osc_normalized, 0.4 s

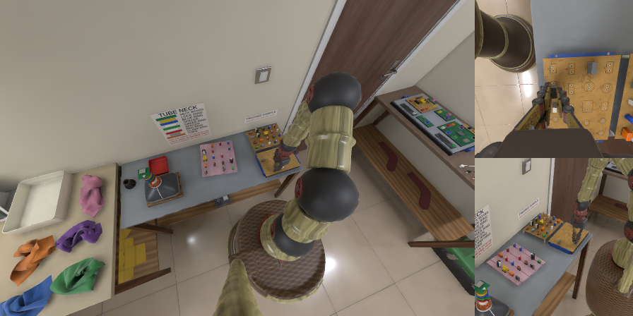R 414 -171 67, 0 0 -100, 100 10 0, 11. Camera 40 174 999, 47 -11 -88, -22 -97 0

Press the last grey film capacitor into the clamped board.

[-0.003, 0.011, -0.003, 0.000, 0.000, 0.000, 1.00]
